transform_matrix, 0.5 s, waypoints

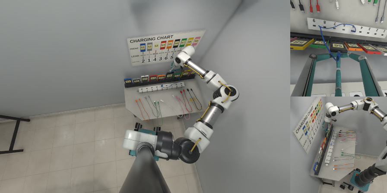R 689 -122 195, 13 19 -97, 4 98 19, 4, tips 0 -11 199, 6 8 199, -4 1 197. Base. Camera 38 3 1082, 35 8 -93, 20 -98 0
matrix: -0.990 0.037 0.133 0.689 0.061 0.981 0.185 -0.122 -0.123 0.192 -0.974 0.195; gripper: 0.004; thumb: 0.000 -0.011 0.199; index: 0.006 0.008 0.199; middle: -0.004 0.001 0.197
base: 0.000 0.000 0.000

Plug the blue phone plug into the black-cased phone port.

matrix: -0.990 0.036 0.135 0.691 0.061 0.980 0.187 -0.122 -0.126 0.193 -0.973 0.191; gripper: 0.000; thumb: 0.000 -0.002 0.196; index: -0.004 -0.003 0.193; middle: 0.002 -0.001 0.194
